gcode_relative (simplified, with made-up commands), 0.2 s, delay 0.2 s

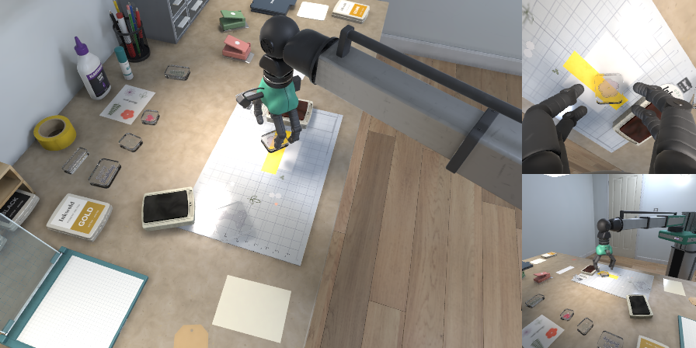R 930 345 59, 0 0 -100, 100 2 0, 68, tips 18 -42 146, 18 42 146, -18 42 147, -18 -42 146. Camera 416 642 714, 52 -26 -82, -45 -89 0

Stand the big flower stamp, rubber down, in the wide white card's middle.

G91 G1 X0.0 Y0.0 Z-19.7 A0.0 B0.0 C0.0 S68.0
